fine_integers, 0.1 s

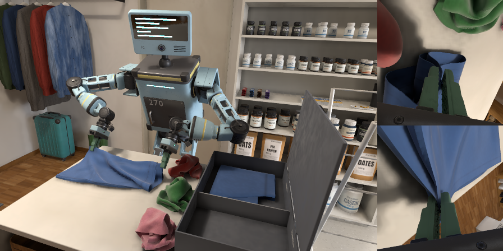R 429 -275 858, 60 -6 -80, 80 -7 60, 4. L 475 169 879, 60 -5 -80, 80 -7 60, 7. Base. Camera 1412 606 1467, -89 -30 -35, -33 94 4
42860,-27475,85844,19237,17518,5840,448,47474,16886,87856,19229,17595,5828,673,0,0,0

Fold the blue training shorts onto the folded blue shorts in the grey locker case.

43528,-27538,86912,19369,17394,5711,609,48525,16686,89947,19333,17571,5721,438,-2,1,0
